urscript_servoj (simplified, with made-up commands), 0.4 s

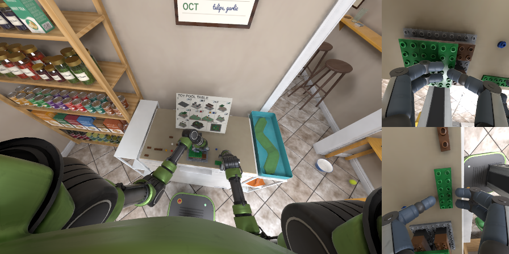R joints -10 -18 104 -10 -46 -163, 404 -179 40, 0 0 -100, -100 4 0, 33, tips 0 -26 129, 12 25 131, -12 25 131. L joints -23 5 86 37 -76 109, 463 -11 70, 0 0 -100, 2 -100 0, 5, tips 0 11 128, 12 -11 130, -12 -11 130. Torso joints 804. Base. Camera 101 8 947, 54 7 -84, 13 -99 0
right: servoj([-0.1725, -0.3205, 1.8106, -0.1820, -0.8090, -2.8531])
right: rq_move(188)
right: set_thumb([0.000, -0.026, 0.129])
right: set_index([0.012, 0.025, 0.131])
right: set_middle([-0.012, 0.025, 0.131])
left: servoj([-0.3995, 0.0893, 1.4969, 0.6525, -1.3195, 1.9095])
left: rq_move(245)
left: set_thumb([0.000, 0.011, 0.128])
left: set_index([0.012, -0.011, 0.130])
left: set_middle([-0.012, -0.011, 0.130])
set_torso([0.804])
set_base([0.000, 0.000, 0.0000])

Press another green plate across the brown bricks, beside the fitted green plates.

right: servoj([-0.1707, -0.3150, 1.8056, -0.1796, -0.8111, -2.8562])
right: rq_move(189)
right: set_thumb([0.000, -0.025, 0.129])
left: servoj([-0.3976, 0.1021, 1.4089, 0.6651, -1.2632, 1.8622])
left: rq_move(242)
left: set_thumb([0.000, 0.012, 0.130])
left: set_index([0.012, -0.011, 0.131])
left: set_middle([-0.012, -0.011, 0.131])
set_base([0.000, 0.000, 0.0001])
